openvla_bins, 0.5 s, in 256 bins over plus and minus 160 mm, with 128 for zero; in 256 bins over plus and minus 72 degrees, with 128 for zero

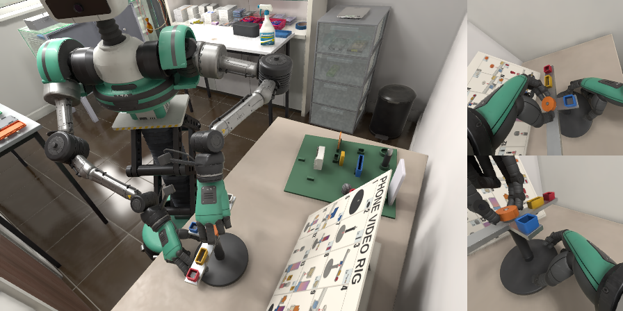R -85 276 742, 80 46 38, 2 61 -79, 72, tips 16 3 124, 24 90 126, 6 91 125, -10 40 66, -21 39 60. L -53 183 653, 12 73 68, 2 -68 73, 31, tips 15 -21 124, 24 -69 125, 6 -66 125, -10 -40 66, -21 -39 60. Base. Camera 721, -12 -73 -68

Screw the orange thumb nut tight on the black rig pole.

128 128 128 128 128 128 197 128 128 127 128 128 128 128 128 128 128 128 128 128 128 128 128 128 128 133 163 161 29 132 95 115 126 147 122 127 141 121 128 128 124 128 127 125 128 128 128
